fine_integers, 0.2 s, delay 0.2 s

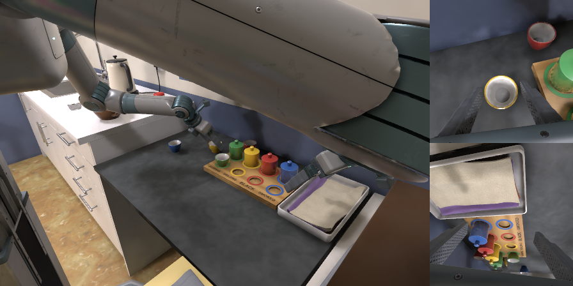R 650 -180 913, 0 60 -80, -100 0 0, 128. L 593 319 817, 56 13 -82, 23 -97 0, 73. Base. Camera 187 -599 1331, 36 82 -45, 91 -42 -4
64997,-18011,91296,-18552,18480,6141,12758,59253,31949,81696,-29160,-3422,-9192,7301,0,0,0

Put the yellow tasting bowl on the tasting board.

64982,-17998,91298,-18547,18475,6148,12758,59253,31993,81698,-29156,-3423,-9191,6674,-7,-4,-5
